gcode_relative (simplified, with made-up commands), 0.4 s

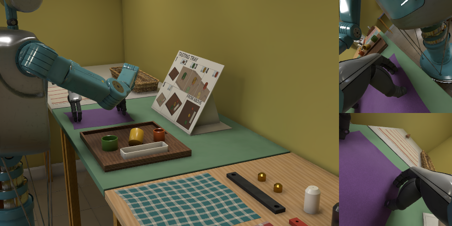R 566 66 816, 0 0 -100, 29 96 0, 52, tips 15 13 124, 21 80 125, 4 80 125. L 361 122 816, 0 0 -100, 29 96 0, 53, tips 15 -13 124, 21 -81 126, 4 -81 125. Base. Camera -462 -1595 1400, 59 75 -30, 78 -62 -2

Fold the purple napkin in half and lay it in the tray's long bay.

T1 G91 G1 X0.2 Y0.2 Z-4.4 A0.0 B0.0 C0.0 S51.9
T2 G91 G1 X0.0 Y-0.2 Z-4.0 A0.0 B0.0 C0.0 S51.8
T2 M100 (thumb) 0.1 -0.4 0.0
